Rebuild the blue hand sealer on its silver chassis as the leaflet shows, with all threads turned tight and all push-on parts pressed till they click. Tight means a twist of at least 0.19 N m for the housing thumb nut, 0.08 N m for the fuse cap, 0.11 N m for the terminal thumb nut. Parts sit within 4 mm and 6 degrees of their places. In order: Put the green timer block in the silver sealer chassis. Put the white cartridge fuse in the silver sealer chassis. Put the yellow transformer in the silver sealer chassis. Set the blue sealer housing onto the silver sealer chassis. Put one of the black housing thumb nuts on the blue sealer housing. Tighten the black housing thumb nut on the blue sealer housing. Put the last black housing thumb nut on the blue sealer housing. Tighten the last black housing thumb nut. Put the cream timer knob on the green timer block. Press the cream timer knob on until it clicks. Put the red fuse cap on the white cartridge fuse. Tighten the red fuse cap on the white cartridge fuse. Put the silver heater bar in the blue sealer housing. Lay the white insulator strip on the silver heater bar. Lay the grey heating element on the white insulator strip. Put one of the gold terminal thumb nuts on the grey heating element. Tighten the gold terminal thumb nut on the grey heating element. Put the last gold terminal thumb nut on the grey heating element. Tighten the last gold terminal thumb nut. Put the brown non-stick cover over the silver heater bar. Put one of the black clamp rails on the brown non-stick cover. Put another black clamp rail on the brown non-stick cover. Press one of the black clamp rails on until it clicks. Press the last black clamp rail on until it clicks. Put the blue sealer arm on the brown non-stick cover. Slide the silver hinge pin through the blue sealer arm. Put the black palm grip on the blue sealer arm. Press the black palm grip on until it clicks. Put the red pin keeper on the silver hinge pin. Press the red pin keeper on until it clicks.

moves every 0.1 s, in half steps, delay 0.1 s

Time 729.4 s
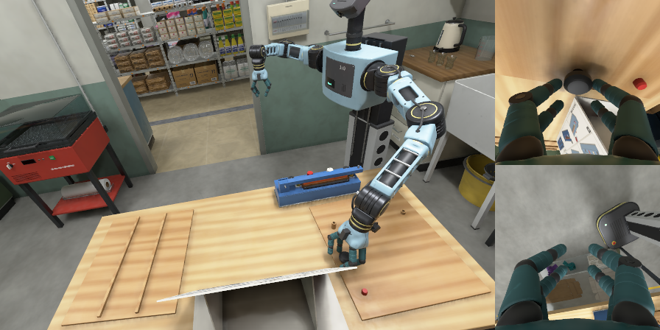C536 R502631595500600500599500484030t519477631i519523631m481524631r481476631e544592656 L550680363468594488536500407037t518526632i519473631m481473631r481527631e620601419

Lt500494498i500509497m500507498r500493498
Lt500483493i500529489m500522491r500478491
Lt500473486i500544476m500534480r500466480
L501498502t500469484i500547472m500533478r500467478
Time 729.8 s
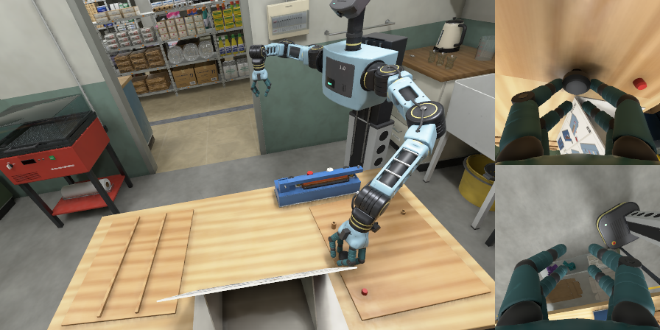C536 R502631595500600500599500484030t519477631i519523631m481524631r481476631e544592656 L550680363468594488536500407033t518523631i519474632m481490627r481510627e620601419

L501492502t500467484i500549470m500525483r500476483
L501486502t500468485m500524484
L501472502
L501456502
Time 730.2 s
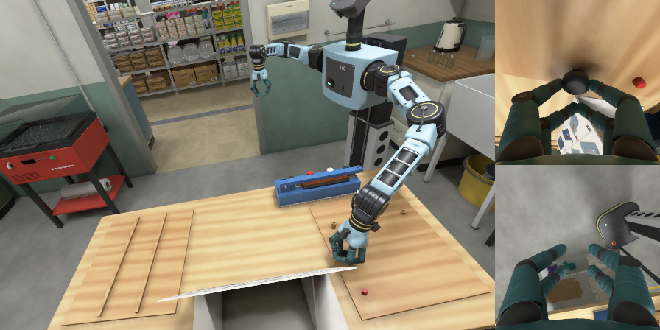C536 R502631595500600500599500484030t519477631i519523631m481524631r481476631e544592656 L550679363468594488536500407032t518522630i519474632m481495625r481505624e620600419

L501434502
L501416502
L501408502
L502410503
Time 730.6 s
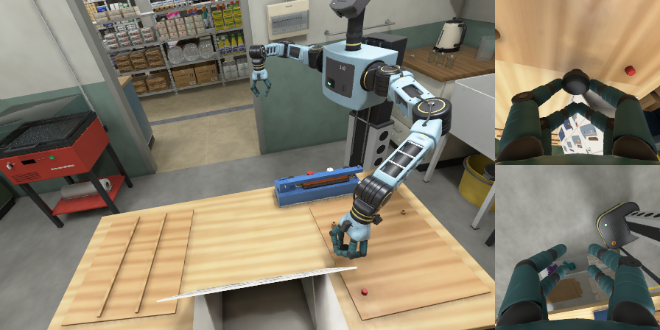C536 R502631595500600500599500484030t519477631i519523631m481524631r481476631e544592656 L550669363468594487536500407032t518522630i519474632m481495625r481505625e623598418

L502426503
L501446502
L501466502
hold
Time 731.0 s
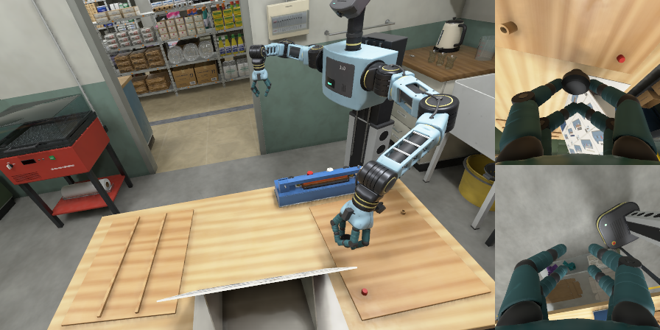C536 R502631595500600500599500484030t519477631i519523631m481524631r481476631e544592656 L550658363468594488536500407032t518522630i519474632m481495625r481505625e626595418

hold
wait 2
L501500502
R501510502e499508498 L501510502e494504499
R501528502e499524498 L501526502e494520499
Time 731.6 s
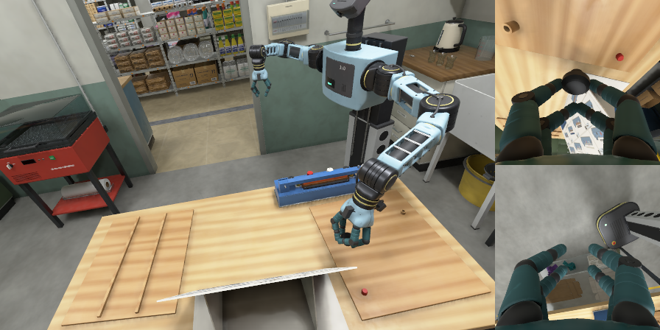C536 R502631595500600500599500484030t519477631i519523631m481524631r481476631e544592656 L550657363468594488536500407032t518522630i519474632m481495625r481505625e626595418

R501546502e500540500 L501544502e494536499
R501556502e500550500 L501554502e496550501
R501556502e500552500 L501554502e497552500
R501544502e497550500 L502542503e498550501
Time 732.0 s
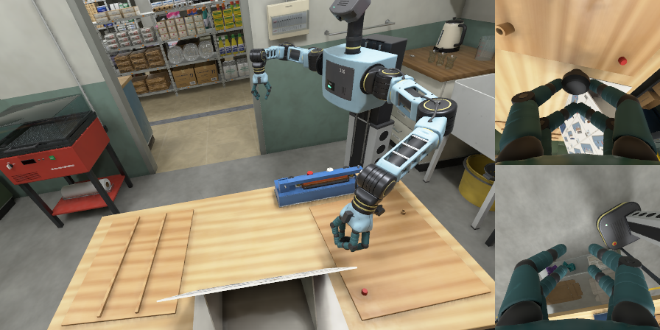C536 R502637595500600500599500484030t519477631i519523631m481524631r481476631e545597656 L550662363468594488536500407032t518522630i519474632m481495625r481505625e626599418

hold
hold
hold
hold
